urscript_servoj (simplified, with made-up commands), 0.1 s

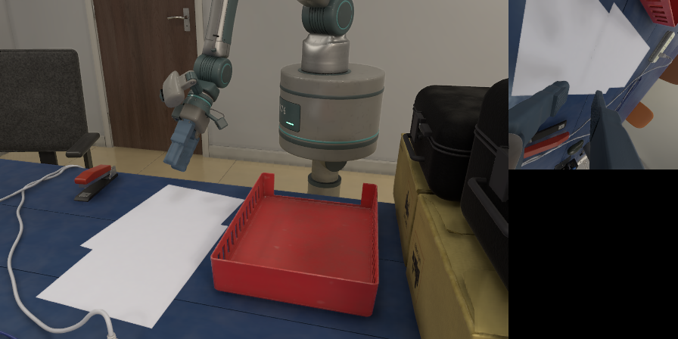R joints -23 49 115 -20 -28 82, 611 284 113, 56 40 -72, 40 63 66, 40. Torso joints 282. Camera 791 1191 479, -36 -85 -40, -92 39 0
servoj([-0.3941, 0.8583, 2.0006, -0.3416, -0.4937, 1.4280])
rq_move(140)
set_torso([0.282])

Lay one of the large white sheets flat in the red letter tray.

servoj([-0.4003, 0.9509, 1.9921, -0.3871, -0.6789, 1.5616])
